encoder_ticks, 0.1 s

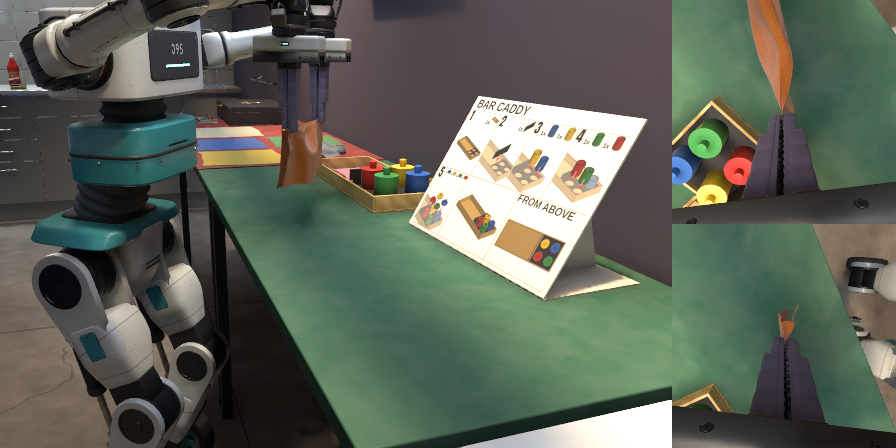R joints 109 22 -88 100 -71 96 -9, 405 -53 213, 0 0 -100, -100 5 0, 2. L joints 102 35 -80 105 105 -103 -21, 412 133 211, -1 0 -100, -100 5 1, 2. Torso joints 362. Base. Camera 759 -1148 361, -22 93 -29, 97 23 1
3287,2304,1050,3182,1241,3142,1949,2,3212,2450,1133,3242,3243,871,1813,2,362,0,0,2048

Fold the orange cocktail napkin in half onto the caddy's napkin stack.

3287,2302,1050,3181,1241,3142,1951,0,3212,2452,1134,3244,3243,871,1812,4,362,0,0,2090
